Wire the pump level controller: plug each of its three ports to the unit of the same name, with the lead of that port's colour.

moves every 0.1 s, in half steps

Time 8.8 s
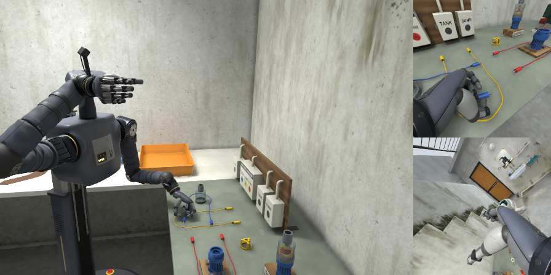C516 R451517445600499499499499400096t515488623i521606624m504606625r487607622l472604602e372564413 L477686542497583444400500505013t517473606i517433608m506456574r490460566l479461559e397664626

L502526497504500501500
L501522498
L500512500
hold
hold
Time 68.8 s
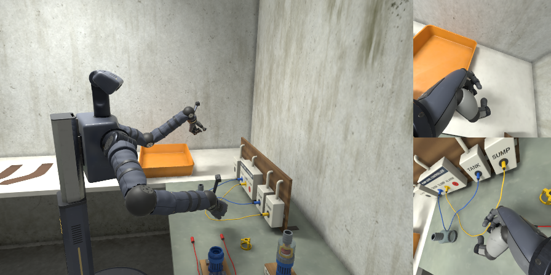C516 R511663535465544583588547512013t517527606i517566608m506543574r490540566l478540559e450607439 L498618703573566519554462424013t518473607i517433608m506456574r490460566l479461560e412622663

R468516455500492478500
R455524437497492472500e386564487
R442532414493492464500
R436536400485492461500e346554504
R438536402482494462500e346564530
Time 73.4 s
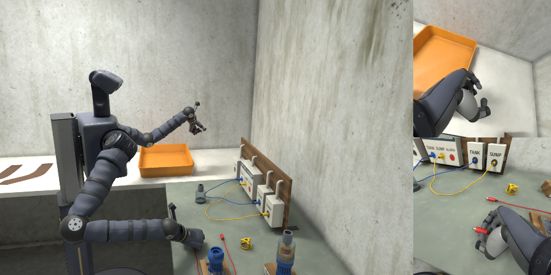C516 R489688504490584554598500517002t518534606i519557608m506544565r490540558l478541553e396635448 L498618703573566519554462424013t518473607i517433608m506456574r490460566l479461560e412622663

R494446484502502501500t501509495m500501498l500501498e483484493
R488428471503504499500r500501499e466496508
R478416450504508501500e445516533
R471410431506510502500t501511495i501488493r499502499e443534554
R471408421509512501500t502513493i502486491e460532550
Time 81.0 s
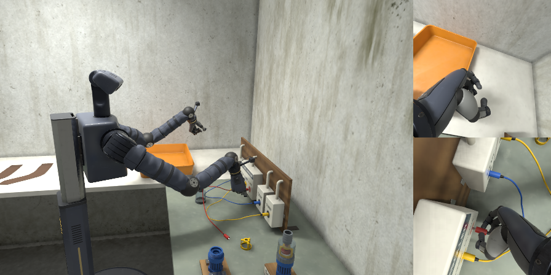C516 R557672593533570563509564424002t518534606i518557609m506546563r490544556l478542550e484633525 L498618703573566519554462424013t518473607i517433608m506456574r490460566l479461560e412622663

R511500502
Rt502511495i503487493l500500501
Rt502513494i503485491
Rt502515492i503483489
Rt502517491i504482488
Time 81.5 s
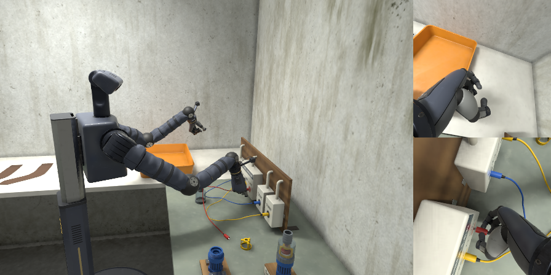C516 R558672593533570563509564424002t517535606i519557609m506546563r490544556l478542551e484632526 L498618703573566519554462424013t518473607i517433608m506456574r490460566l479461560e412622663

R504498501t503519489i504480486
R504498501t503521488i504479485
hold
R506498502499502502500
R509496504499504504500
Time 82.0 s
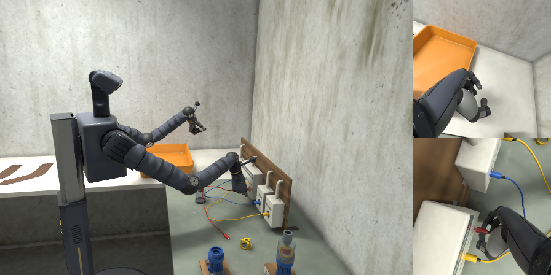C516 R558672593533571563508564424001t516535606i518557608m506546563r490544556l478542551e484632526 L498618703573566519554462424013t518473607i517433608m506456574r490460566l479461560e412622663

R511496505
R516496505499502502500
R520496506
R522494507
R522494507
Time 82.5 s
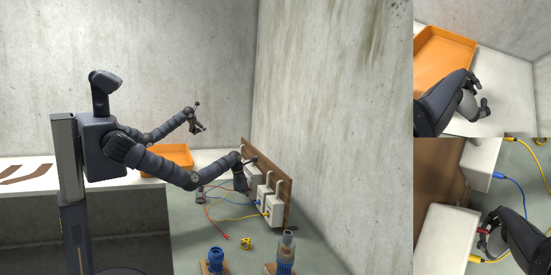C516 R560672594532572562505564423001t515536605i518557608m506546563r490544556l478542551e485629530 L498618703573566519554462424013t518473607i517433608m506456574r490460566l479461560e412622663

R523492508
R523494508
hold
hold
R512494503t507518490i505479486
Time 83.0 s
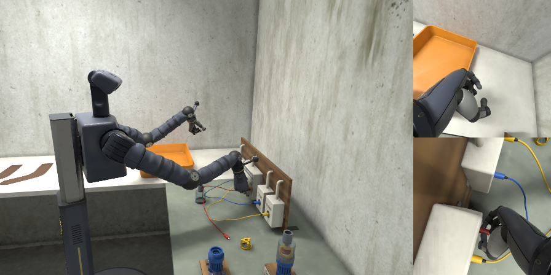C516 R560672594533572562505564423000t513536605i518558608m506546563r490544556l478542551e485628531 L498618703573565519554462424013t518473607i517433608m506456574r490460566l479461560e412622663

R504496501t506516492i504481488
R498498499t506515492i504482489
R492498497t505514493i503483490
R492498497t505514493
Rt504513493i503484490
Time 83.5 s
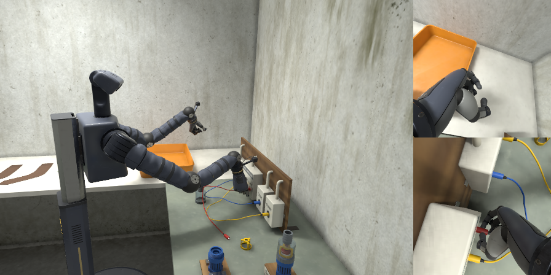C516 R559672594533571562506564423001t516535606i520557609m506546563r490544556l478542551e485630529 L499618704573566519554462424013t518473607i517433608m506456574r490460566l479461560e412622663

Ri502485490
Ri502485491
hold
R498498499
Rt502513494
hold
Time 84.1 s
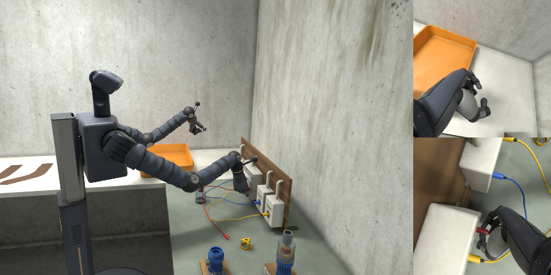C516 R560672594533571562506564423002t515535606i518557609m506546563r490544556l478542551e485630529 L498618703573566519554462424013t518473607i517433608m506456574r490460566l479461560e412622663

hold
Rt502510495i502488493
Rt501504498i501495497
Rt500499500i500501500
Rt500498500i500502500
Rt500497500i500503499
Rt500496500i500503499
Rt501492501i499508499m500499505r500500503l500500502
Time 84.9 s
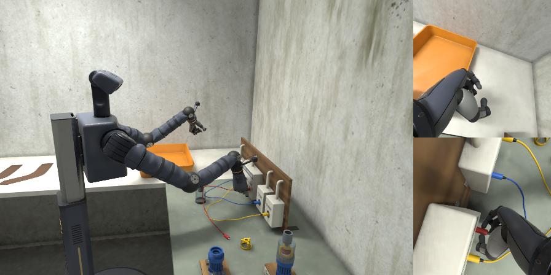C516 R559672593533571562506564423008t515530606i518562609m506546563r490544556l478542551e485630529 L498618703573566519554462424013t518473607i517433608m506456574r490460566l479461560e412622663

Rt501495500i499506499m500498507r500497506l501498505
Rt502498500m500498507r500496505l501497506
Rm500500506r500498505l500499503
Rt501501500m500500505l500500502
Rr500501503l500500502
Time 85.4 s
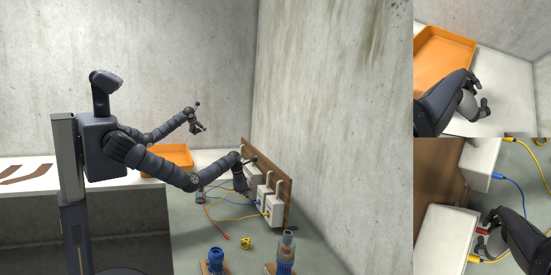C516 R559672593533571562506564423014t517527606i517567608m506544573r490541564l478540557e485630528 L498618703573566519554462424013t518473607i517433608m506456574r490460566l479461560e412622663

R502500501r500500502
hold
R502500501r500499501l501500501
hold
hold
R490488493l500499501
